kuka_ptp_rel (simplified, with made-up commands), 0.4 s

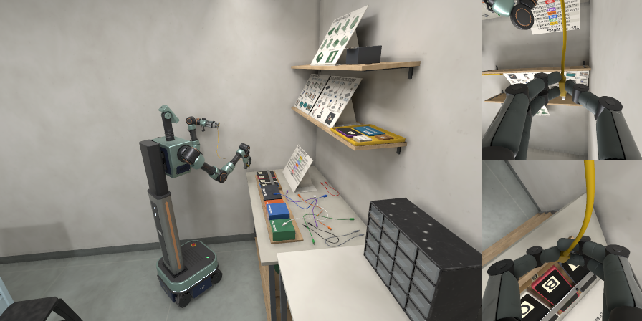R joints 39 -2 84 16 -101 -16, 659 -153 954, 35 30 -89, 84 32 44, 0, tips 0 -10 126, 12 3 128, -12 11 131. L joints 52 -9 129 41 -107 -100, 519 42 1340, 64 -74 -21, 76 64 11, 3, tips 0 12 145, 12 -9 147, -12 -8 146. Torso joints 699. Base. Camera -717 -1699 1800, 60 72 -35, 74 -66 -8

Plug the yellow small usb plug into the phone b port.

R: PTP_REL {A1 -1.65, A2 1.17, A3 3.99, A4 10.02, A5 4.01, A6 13.63}
L: PTP_REL {A1 11.50, A2 -2.40, A3 -10.86, A4 -2.39, A5 1.30, A6 0.24}
L: GRIP(0.0)
